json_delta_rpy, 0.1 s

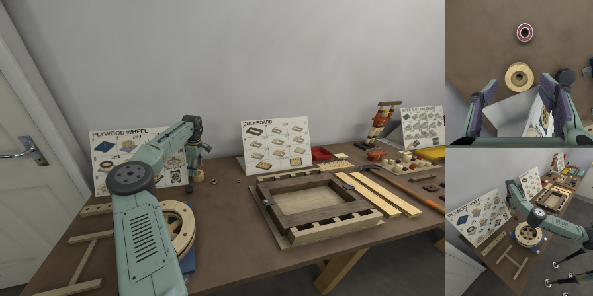R 876 -22 67, 0 0 -100, -89 45 0, 78. Base. Camera 244 -19 535, 85 -19 -49, -21 -98 0

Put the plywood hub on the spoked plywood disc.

{"arm": {"position": {"x": -0.3, "y": -0.2, "z": -7.6}}}
